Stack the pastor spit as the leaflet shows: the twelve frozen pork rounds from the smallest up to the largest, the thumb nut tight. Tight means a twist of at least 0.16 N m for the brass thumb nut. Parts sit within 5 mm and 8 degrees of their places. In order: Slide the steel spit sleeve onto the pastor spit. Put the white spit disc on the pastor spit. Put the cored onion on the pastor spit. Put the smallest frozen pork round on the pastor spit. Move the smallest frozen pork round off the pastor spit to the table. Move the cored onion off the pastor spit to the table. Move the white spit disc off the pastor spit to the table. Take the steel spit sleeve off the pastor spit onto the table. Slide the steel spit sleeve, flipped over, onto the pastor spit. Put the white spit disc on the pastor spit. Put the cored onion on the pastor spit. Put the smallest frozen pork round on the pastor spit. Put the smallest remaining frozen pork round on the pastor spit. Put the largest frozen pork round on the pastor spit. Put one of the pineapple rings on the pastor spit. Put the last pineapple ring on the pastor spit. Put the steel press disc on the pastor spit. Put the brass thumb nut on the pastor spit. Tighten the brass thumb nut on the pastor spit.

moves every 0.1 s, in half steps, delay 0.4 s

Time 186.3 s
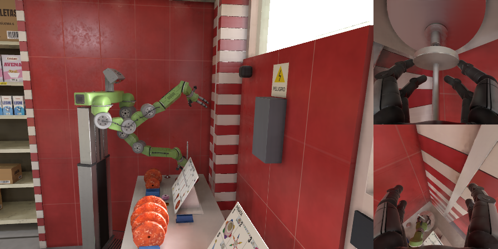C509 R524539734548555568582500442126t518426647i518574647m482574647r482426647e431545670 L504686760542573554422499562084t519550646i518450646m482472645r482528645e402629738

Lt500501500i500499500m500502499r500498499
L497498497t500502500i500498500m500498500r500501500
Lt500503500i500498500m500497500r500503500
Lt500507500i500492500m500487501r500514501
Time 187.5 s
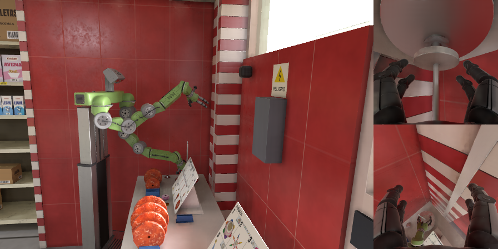C509 R524539734548555568582500442126t518426647i518574647m482574647r482426647e431545670 L504692760542573554422499562110t519563646i518437646m482446647r482554647e402631738

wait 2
L493490492
L487478485
L476462475
L467446465t500497500i500504500m500502500r500497500
L455432462t500492500i500509500m500508500r500492500
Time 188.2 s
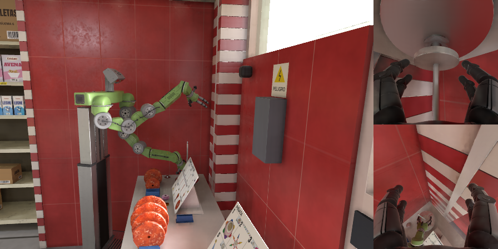C509 R524539734548555568582500442126t518426647i518574647m482574647r482426647e431545670 L503692760542573554422499562104t518560646i518440646m482440647r482559647e402631738

L446422465t500488500i500513500m500512500r500488500
L438416471i500513500m500512500r500488500
L435414477t500494500i500513500m500512500r500488500
L432412485t500496500i500506500m500510500r500495500
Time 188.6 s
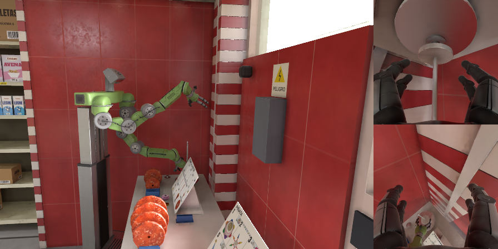C509 R524539734548555568582500442126t518426647i518574647m482574647r482426647e431545670 L498683754543573554422499563100t518558646i518442646m482441647r482558647e397630738

L431414488t500495500i500505500m500505500r500495500
L429418479500504503500t500493500m500503500r500496500
L430426465498512504500t500502501i500506500m500505500r500494500
L436442441497520505500t500496500i500513499m500513499r500487499
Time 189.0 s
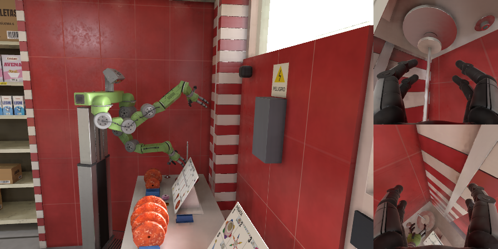C509 R524539734548555568582500443126t518426647i518574647m482574647r482426647e431545670 L485665748543573553422500563073t518547646i518458646m482456647r482543647e387627739

L442460420498526507500t500499500i500501500m500501500r500499500
L452480407497532508500t500491499i500506499m500506499r500493499
L462498401495534510500t500498500i500493500m500494500r500506500
L469516400495536510500
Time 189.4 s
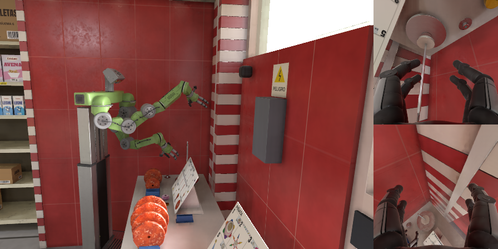C509 R524539734548555568582500442126t518426647i518574647m482574647r482426647e432545670 L472651744545574551425500566065t518542647i518461646m482461647r482539647e376623743

L475528400497538508500i500494501
L478540400497538508500t500501500
L480548403495538510500
L483556407495538510500
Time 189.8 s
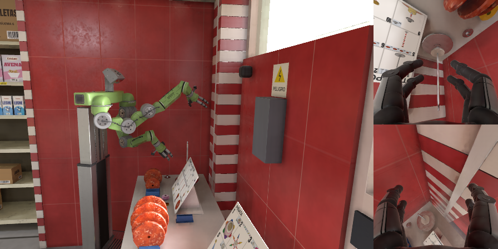C509 R524539734548555568582500442126t518426647i518574647m482574647r482426647e432545670 L462646725551577538442498581054t518537646i518467646m482467646r482533646e373621747

L486560410495538507500
L488568415495536507500
L492574420497536508500
L496580425497536508500
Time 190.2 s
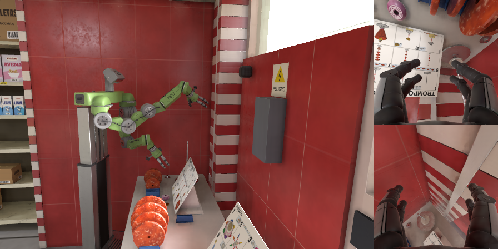C509 R524539734548555568582500442126t518426647i518574647m482574647r482426647e432545670 L458655702554582520469498595062t518539647i518461647m482462646r482539646e375622747

L498582433497534505500
L501574446495528504500
L505562459497522503500
L505544475497514503500
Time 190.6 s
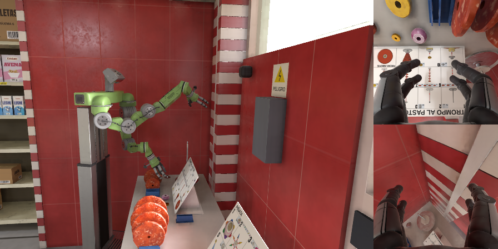C509 R524539734548555568582500442126t518426647i518574647m482574647r482426647e432545670 L456670684553585504495498600062t518539647i518461647m482462646r482539646e378625744

L501528486498508501500
L500512494
L499504498
hold
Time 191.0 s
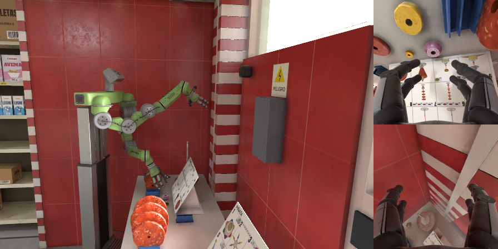C509 R524539734548555568582500442126t518426647i518574647m482574647r482426647e432545670 L457684674550586495511499599062t518539647i518461647m482462646r482539646e380629740

hold
L502512499
L506528498
L507544496
L510554497
